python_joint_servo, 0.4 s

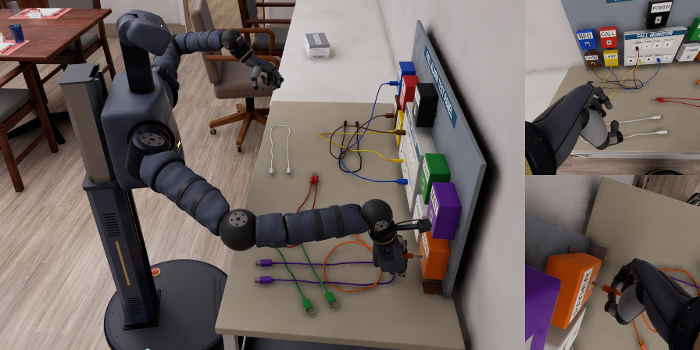R joints 71 51 -63 56 -101 71 -59, 701 -439 51, 57 59 -57, -14 -61 -78, 2, tips 17 34 107, 18 56 108, 6 45 63, -10 43 56, -22 42 50. L joints 124 87 -104 132 91 -59 63, 438 247 223, 3 -50 -87, -100 -7 1, 14, tips 17 -26 107, 18 -68 108, 6 -44 74, -10 -40 66, -21 -39 59. Torso joints 592. Base. Camera 266 -1288 941, 7 82 -57, 99 -12 -4
right.servo_j([1.236, 0.891, -1.092, 0.970, -1.756, 1.242, -1.029])
right.gripper.move(0.002)
right.move_thumb(0.017, 0.034, 0.107)
right.move_index(0.018, 0.056, 0.108)
right.move_middle(0.006, 0.045, 0.063)
right.move_ring(-0.010, 0.043, 0.056)
right.move_little(-0.022, 0.042, 0.050)
left.servo_j([2.158, 1.515, -1.816, 2.296, 1.582, -1.034, 1.102])
left.gripper.move(0.014)
left.move_thumb(0.017, -0.026, 0.107)
left.move_index(0.018, -0.068, 0.108)
left.move_middle(0.006, -0.044, 0.074)
left.move_ring(-0.010, -0.040, 0.066)
left.move_little(-0.021, -0.039, 0.059)
torso.move(0.592)
base.move(0.000, 0.000, 0.000)

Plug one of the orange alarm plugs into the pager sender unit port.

right.servo_j([1.254, 0.852, -1.093, 0.895, -1.758, 1.242, -1.066])
right.gripper.move(0.000)
right.move_thumb(0.019, 0.051, 0.096)
right.move_index(0.022, 0.040, 0.097)
right.move_ring(-0.010, 0.043, 0.057)
right.move_little(-0.021, 0.041, 0.051)
left.servo_j([2.158, 1.513, -1.817, 2.295, 1.581, -1.033, 1.102])
left.gripper.move(0.015)
left.move_middle(0.006, -0.044, 0.075)
left.move_little(-0.021, -0.039, 0.060)
